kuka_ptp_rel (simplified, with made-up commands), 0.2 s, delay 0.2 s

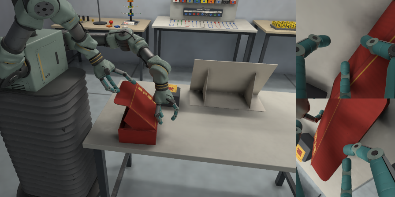R joints 140 6 -128 131 -117 56 102, 438 -19 990, 52 7 -85, -84 -11 -53, 60, tips 0 -81 146, 2 3 142, -24 17 146. L joints 98 2 -119 54 -90 74 -87, 651 8 851, 15 -9 -99, -39 -92 2, 56, tips 0 36 147, 32 -18 147, -30 -18 146. Torso joints 296. Base. Camera 761 -867 1469, -19 84 -50, 98 22 1

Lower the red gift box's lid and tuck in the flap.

R: PTP_REL {A1 0.03, A2 -0.55, A3 -0.60, A4 0.21, A5 -0.64, A6 -0.59, A7 1.23}
R: GRIP(58.4)
R: SET_index({index_x 0.9, index_y -2.5, index_z -0.5})
R: SET_middle({middle_x -0.4, middle_y -6.3, middle_z 1.6})
L: PTP_REL {A1 0.05, A2 0.00, A3 0.01, A4 -0.01, A5 0.02, A6 0.07, A7 -0.05}
L: GRIP(57.7)
